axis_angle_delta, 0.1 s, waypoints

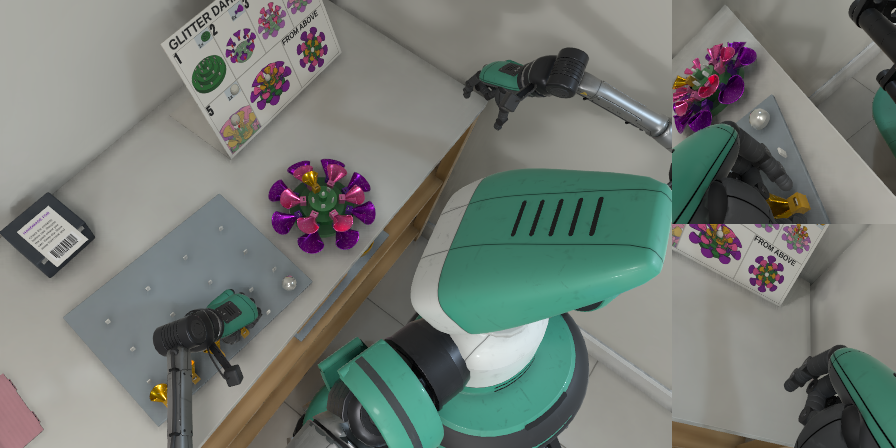R 388 -331 1032, -1 -1 -100, 100 -1 -1, 52, tips 15 1 125, 15 92 126, 6 43 74, -10 40 66, -22 39 59. L 331 276 838, 0 0 -100, -18 98 0, 12, tips 15 -28 125, 15 -65 126, 7 -43 74, -10 -40 66, -21 -39 59. Camera 27 384 1938, 31 -32 -89, -59 -80 8

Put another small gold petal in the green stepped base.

right position: 0.0 0.0 0.0; gripper: 5.1; thumb: 0.1 0.0 -0.1; index: 0.0 -0.1 0.0; middle: 0.0 0.0 0.0; ring: 0.0 0.0 0.1; little: 0.0 0.0 0.0
left position: 0.1 -0.1 -1.1; rotation: -0.35 -0.93 0.09 0.2; thumb: 0.0 0.0 0.0; index: 0.0 0.0 0.0; middle: 0.0 0.0 -0.1; ring: 0.0 0.0 0.0; little: 0.1 0.0 -0.1
